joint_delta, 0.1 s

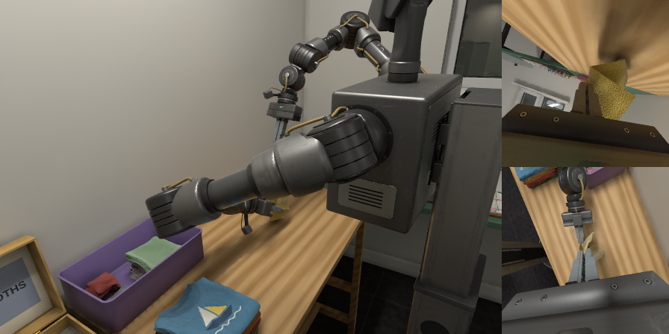R joints 128 30 -120 122 -39 20 -78, 453 -100 330, 2 40 -91, 100 -7 -1, 3. L joints 64 27 -96 99 -26 14 57, 422 -45 97, -20 -86 -47, 98 -17 -11, 3. Torso joints 763. Base. Camera -161 784 662, 59 -71 -37, -78 -63 -4

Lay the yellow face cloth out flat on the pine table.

R515503507543486448619501 L521519499548473462531502
